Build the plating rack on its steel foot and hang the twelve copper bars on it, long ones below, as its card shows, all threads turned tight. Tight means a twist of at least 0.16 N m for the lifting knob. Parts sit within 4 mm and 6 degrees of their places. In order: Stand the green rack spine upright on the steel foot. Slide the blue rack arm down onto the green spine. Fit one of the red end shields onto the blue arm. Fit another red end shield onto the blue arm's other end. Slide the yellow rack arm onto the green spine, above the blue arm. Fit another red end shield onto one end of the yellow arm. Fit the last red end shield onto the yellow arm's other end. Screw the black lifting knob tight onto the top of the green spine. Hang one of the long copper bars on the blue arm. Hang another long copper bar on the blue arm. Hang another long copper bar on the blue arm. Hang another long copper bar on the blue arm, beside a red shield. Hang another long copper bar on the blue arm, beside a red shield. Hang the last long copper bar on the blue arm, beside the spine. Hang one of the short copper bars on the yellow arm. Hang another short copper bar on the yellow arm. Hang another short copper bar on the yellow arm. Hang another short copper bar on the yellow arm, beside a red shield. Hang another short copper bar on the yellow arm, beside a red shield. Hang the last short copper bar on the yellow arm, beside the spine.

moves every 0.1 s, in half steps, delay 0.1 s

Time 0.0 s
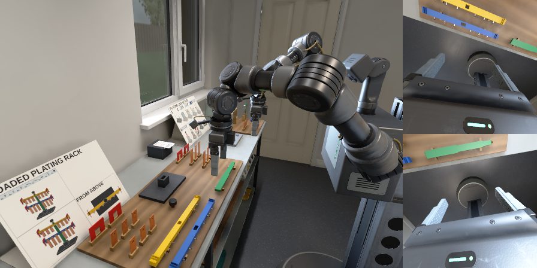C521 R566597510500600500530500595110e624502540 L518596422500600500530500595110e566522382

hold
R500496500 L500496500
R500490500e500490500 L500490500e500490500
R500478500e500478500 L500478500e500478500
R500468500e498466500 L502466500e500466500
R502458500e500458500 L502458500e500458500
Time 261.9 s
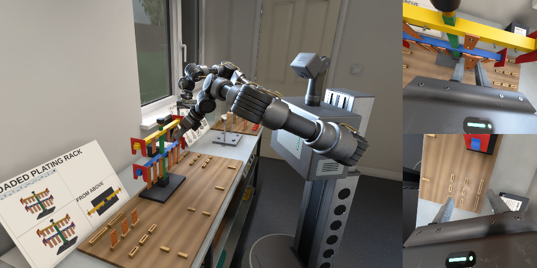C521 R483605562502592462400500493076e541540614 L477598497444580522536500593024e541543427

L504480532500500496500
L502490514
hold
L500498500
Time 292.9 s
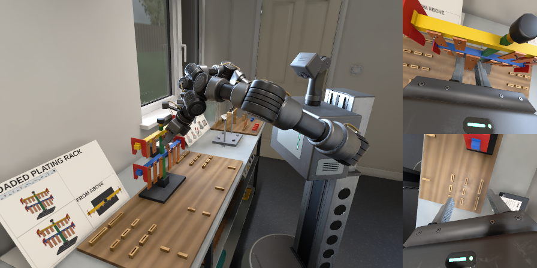C521 R483605562502592462400499493076e541540614 L467595473446581521535500594024e546539411

L502490512500500498500
L502494504
hold
hold
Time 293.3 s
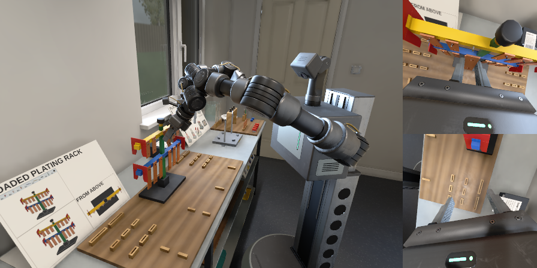C521 R483605562502592462400500493076e541540614 L467593475447582521535500594024e546537416

L500500500
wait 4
L490504502500498500500
L480508506
L476512508
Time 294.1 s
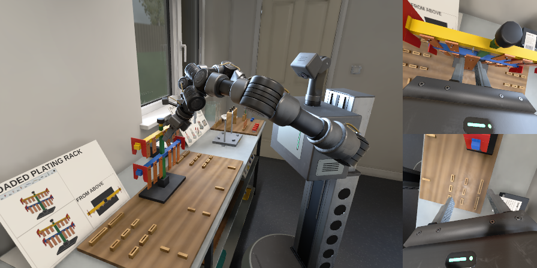C521 R484605562502592462400499493076e541540614 L466594476447582520535500594024e546537416

L480512508500500502500
L486510506502500506500
L488508504504500510500
L488506504506500518500
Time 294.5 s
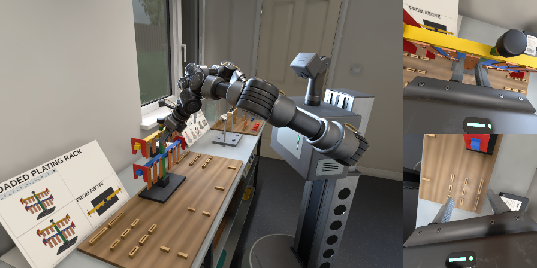C521 R483606562502592462400500493076e541540614 L463596477445581521535500594024e544539419

L488504504510500526500
L490502504512500528500
L494502502512500526500
L494500502508500520500
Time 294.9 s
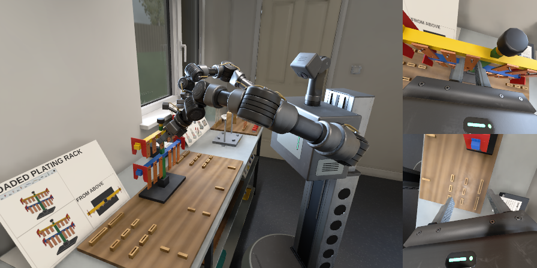C521 R483605562502592462400500493076e541540614 L460597478433570525535499594024e543543412

L496502502504500514500
hold
hold
hold
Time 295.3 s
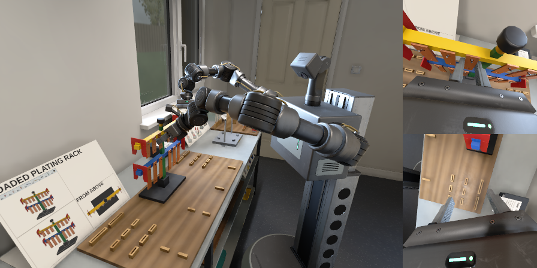C521 R483605562502592462400500493076e541540614 L459597479427563527535500594024e543546408

L502500498500500500510
L500500498502500500507
L500500500
L500500500500500500500
hold
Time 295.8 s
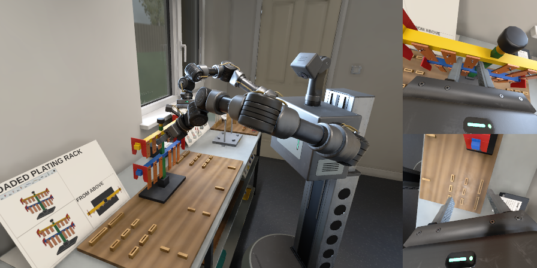C521 R483605562502592462400500493076e541540614 L459597478427563527535499594032e543546408

hold
hold
hold
hold
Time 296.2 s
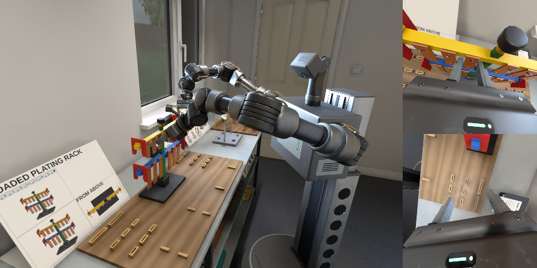C521 R483605562502592462400500493076e541540614 L459597478427563527535499594031e543546408

L504496500
L516486494
L534480486e518476478
L560496472e526480454
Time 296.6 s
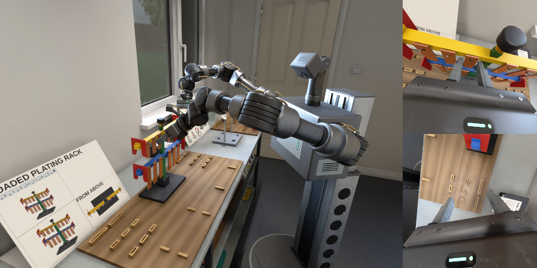C521 R483606562502592462400500493076e541540614 L460597478427563527535500594031e544546407

L584522457500500502500e529494434
L598546451e527510426
L600556451e525514432
L590550461e522510448
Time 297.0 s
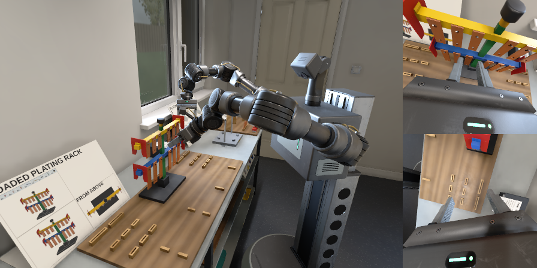C521 R484605562502592462400500493076e541540614 L475599471426562527534500594031e549544396

L578540471e518504464
L558526482500500498500e514500478
L540518490
L520510494
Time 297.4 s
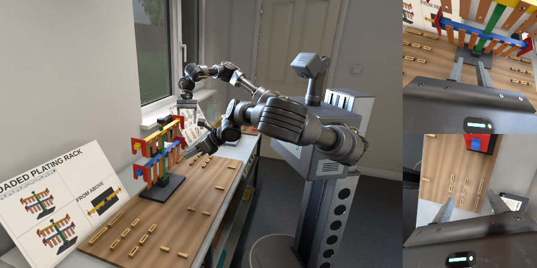C521 R484605562502592462400500493076e541540614 L491607465426562527535500594031e553545388

L508504498
hold
hold
L490490492500500500469
L478480482
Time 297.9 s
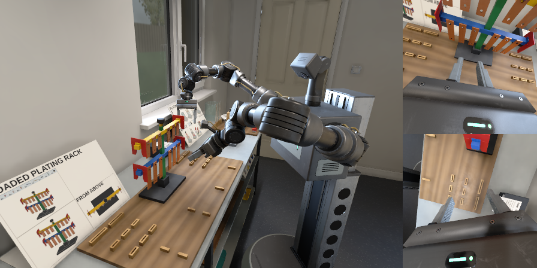C521 R483605562502592462400500493076e541540614 L493609464427562527534499594031e553545387

L458464466500502502500
L444450454502502504500
L432440445502502506500e528502460
L428438441502502506500
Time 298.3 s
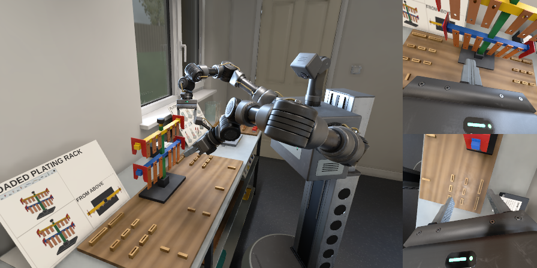C521 R483605562502592462400499493076e541540614 L486602459426562528535500594000e556546382

L430440445
L434444449502500504500
L444452456502500504500
L454460462502502504500
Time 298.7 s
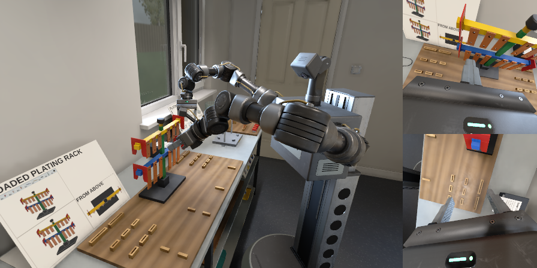C521 R484605562502592462400499493076e541540614 L472591448425559529536500593000e560546377

L468472472
L478482482500500502500
L490492492
L496496498
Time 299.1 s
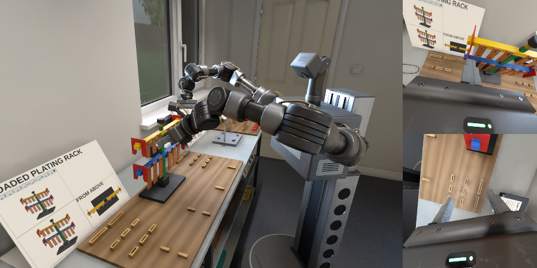C521 R483605562502592462400499493076e541540614 L465585442424558531537499593000e561546376

hold
hold
hold
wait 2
L486512506e492502508
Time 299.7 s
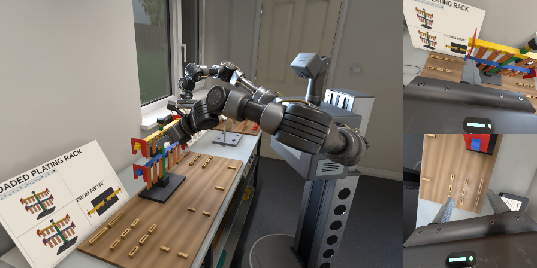C521 R483605562502592462400500493076e541540614 L465584442424558530537500593000e561546376

L472524510e480510518
L458538516e470518526
L454538518
L462528514500500502500
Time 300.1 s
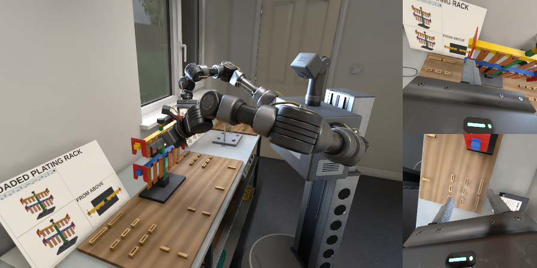C521 R484605562502592462400499493076e541540614 L459589444424558530537500593000e557548379

L474514510
L484502504
L490500504
L494498504
